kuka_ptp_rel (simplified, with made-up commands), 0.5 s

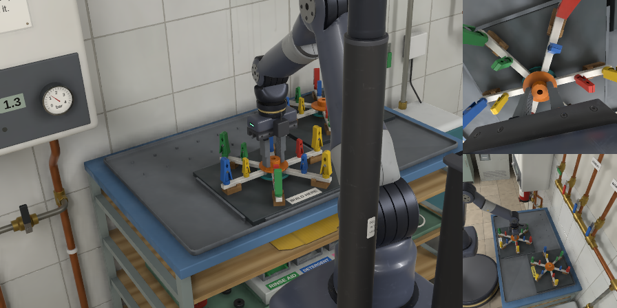R joints 9 31 91 0 58 168, 483 -68 61, -1 1 -100, 3 -100 -1, 31. Torso joints 491. Base. Camera -599 648 772, 77 -43 -47, -51 -86 -6

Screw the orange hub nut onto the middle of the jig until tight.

PTP_REL {A1 0.04, A2 -0.01, A3 0.19, A4 -0.17, A5 -0.15, A6 -8.10}
GRIP(45.8)
